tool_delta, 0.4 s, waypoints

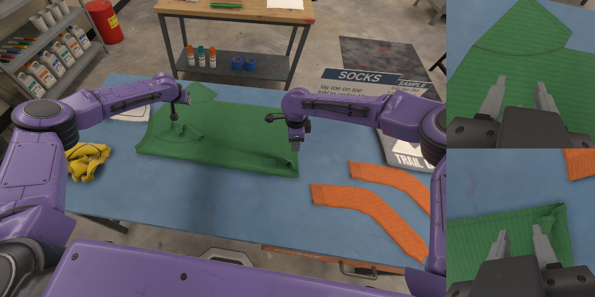R 272 609 416, 27 96 -4, -15 0 -99, 38. L -176 606 636, 8 83 56, 99 0 -15, 46. Base. Head 9 57. Camera 1543, 0 84 54, 100 0 0

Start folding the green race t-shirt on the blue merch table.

R500500500500500500500 L500500500 B547500501 E500500
